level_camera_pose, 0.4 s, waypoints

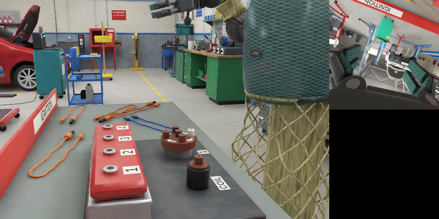R -44 -78 1132, -96 26 -14, 16 5 -99, 112. Base. Camera 384, 0 25 97, 100 0 0
R489480533404526486516505401112 B500500500

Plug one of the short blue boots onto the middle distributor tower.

R481488533414537464548532418112
